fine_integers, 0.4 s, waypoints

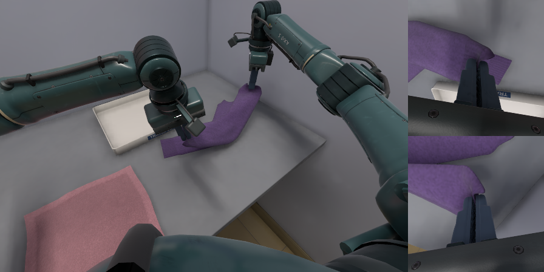R 609 -357 950, 0 -1 -100, 89 -46 0, 3. L 428 -74 953, 21 -18 -96, -5 98 -20, 3. Base. Head -17 45. Camera 107 -24 1265, 68 -21 -70, -30 -96 0
60852,-35716,94982,26820,16258,-68,291,42841,-7419,95256,-1092,29184,-2844,252,0,0,0,-3006,7794

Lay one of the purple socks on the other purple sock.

65999,-32626,89608,26160,15027,1981,523,48703,-4222,89736,-350,27989,-3885,49,-16,4,0,-3020,7784
